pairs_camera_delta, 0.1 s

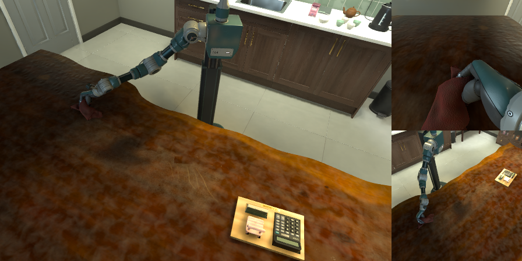R -712 -144 1551, -41 89 21, -81 -46 37, 0, tips -10 43 117, 23 45 124, 9 59 128, -10 43 56, -22 42 51. Base. Camera 1840, 7 -70 -71

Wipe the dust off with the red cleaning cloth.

position x=-14 y=-4 z=+6 rotation rx=-0.3 ry=+0.9 rz=+1.2 thumb thumb_x=+29 thumb_y=+38 thumb_z=-19 index index_x=-7 index_y=-18 index_z=-11 middle middle_x=-5 middle_y=-28 middle_z=-17 ring ring_x=+0 ring_y=-1 ring_z=+0 little little_x=+1 little_y=-1 little_z=+1 | base forward=+0 left=+0 turn_left=+0.0
